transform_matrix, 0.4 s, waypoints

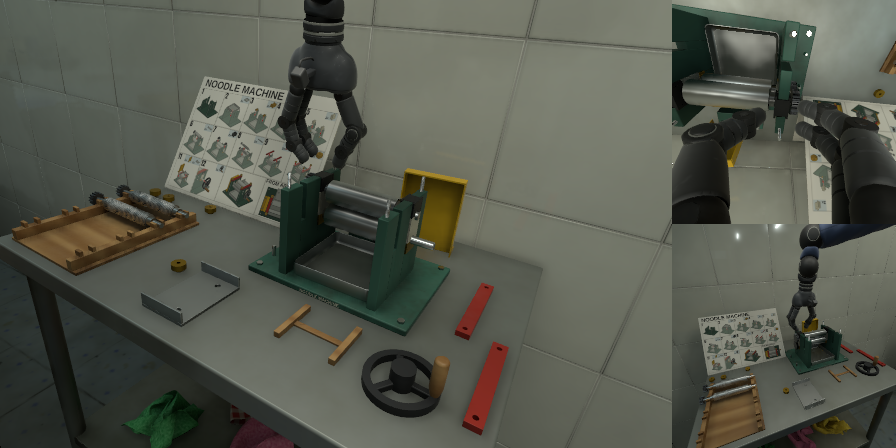R 757 -453 1007, 17 -4 -98, 43 90 4, 39, tips 0 -35 178, 15 27 178, -15 26 178. Camera 60 -482 1193, 91 -1 -42, 3 -100 8
matrix: -0.884 0.434 0.174 0.757 0.434 0.900 -0.040 -0.453 -0.174 0.040 -0.984 1.007; gripper: 0.039; thumb: 0.000 -0.035 0.178; index: 0.015 0.027 0.178; middle: -0.015 0.026 0.178

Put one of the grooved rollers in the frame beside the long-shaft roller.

matrix: -0.966 0.220 0.135 0.774 0.218 0.976 -0.024 -0.398 -0.137 0.006 -0.991 1.002; gripper: 0.035; thumb: 0.000 -0.030 0.177; middle: -0.015 0.028 0.178
